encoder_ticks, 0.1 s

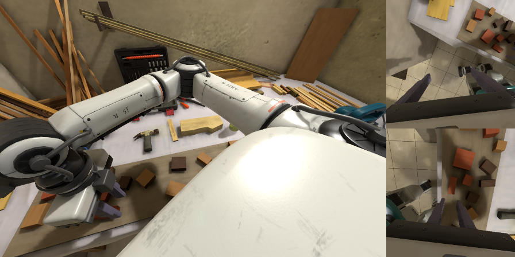R joints 90 13 -87 109 -89 93 45, 342 9 74, -1 -1 -100, 78 -62 0, 37. L joints 116 74 -85 121 113 -111 51, 330 330 225, 0 0 -100, 0 -100 0, 128. Torso joints 364. Base. Camera 125 -59 465, 48 -51 -71, -73 -68 0
3071,2194,1055,3290,1037,3103,2558,37,3371,2893,1080,3422,3330,780,2629,128,364,0,0,2048

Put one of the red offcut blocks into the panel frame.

3064,2192,1049,3289,1027,3096,2557,37,3371,2894,1080,3422,3330,781,2628,128,364,0,0,2048
